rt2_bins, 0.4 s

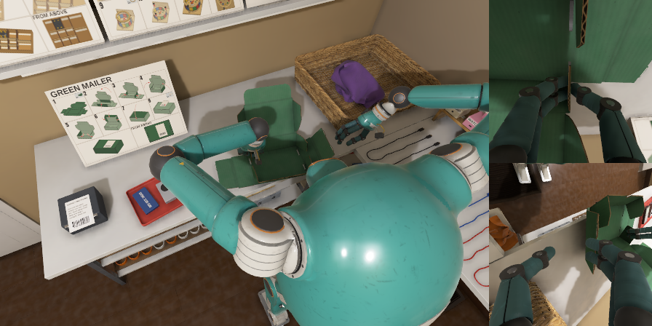R 356 -267 105, 9 55 -83, 13 82 56, 46, tips 0 -32 146, 12 31 147, -12 31 147. L 468 76 52, 31 -4 -95, 16 99 1, 0, tips 0 6 145, 12 -8 146, -12 -7 145. Base. Camera -119 346 936, 52 -22 -83, -37 -93 2

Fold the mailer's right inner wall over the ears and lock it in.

0 153 143 103 150 124 127 162 128 128 128 128 128 128 128 128 128 128 128 128 128 128 128 255 128 128 128 128 128 128 128 128 128 128 128 128
